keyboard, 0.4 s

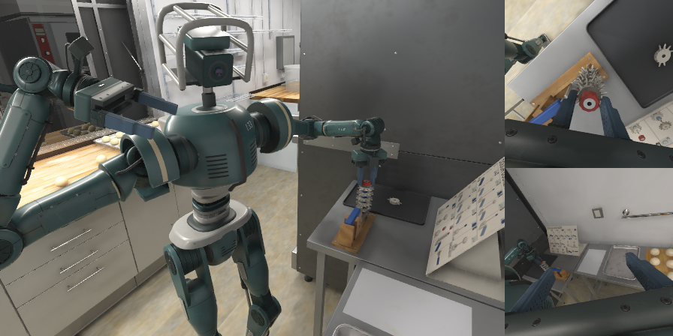R -171 124 510, 93 37 -5, -9 8 -99, 110. L 398 510 969, 0 100 -1, 100 0 7, 37. Base. Camera 677, -2 41 91, 100 5 0

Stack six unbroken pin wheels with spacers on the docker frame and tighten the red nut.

L> x37
